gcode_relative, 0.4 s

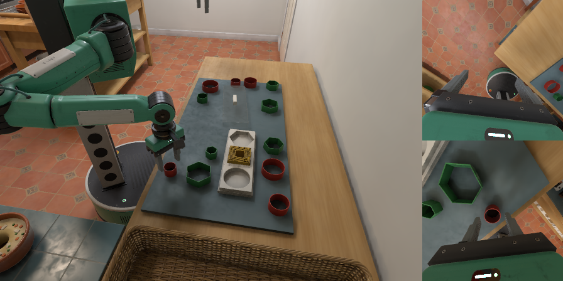R 134 -593 864, -1 0 -100, -92 -38 1, 56. L 602 293 1080, 0 0 -100, 0 -100 0, 110. Base. Camera 42 -1161 1448, 29 69 -66, 92 -39 0

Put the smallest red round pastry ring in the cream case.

T1 G91 G1 X-0.1 Y0.2 Z-17.5
